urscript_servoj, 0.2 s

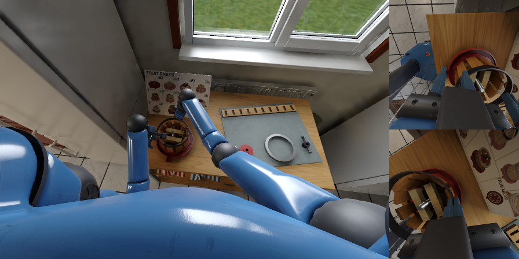R joints -34 35 59 9 -83 -40, 559 153 163, 7 24 -97, 96 -27 1, 3. L joints 10 -8 124 0 -111 67, 378 268 182, 7 1 -100, 97 -22 7, 36. Torso joints 783. Base. Camera 95 8 910, 47 6 -88, 12 -99 0
servoj([-0.5985, 0.6135, 1.0345, 0.1619, -1.4458, -0.7027]) # right
rq_move(246) # right
servoj([0.1768, -0.1477, 2.1595, 0.0010, -1.9405, 1.1754]) # left
rq_move(156) # left
set_torso([0.783])
set_base([0.000, 0.000, 0.0000])

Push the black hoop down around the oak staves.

servoj([-0.5960, 0.6162, 1.0222, 0.1684, -1.4406, -0.7067]) # right
rq_move(255) # right
servoj([0.0920, -0.1391, 2.1807, 0.0012, -1.9355, 1.3744]) # left
rq_move(155) # left
set_base([0.000, 0.000, 0.0001])
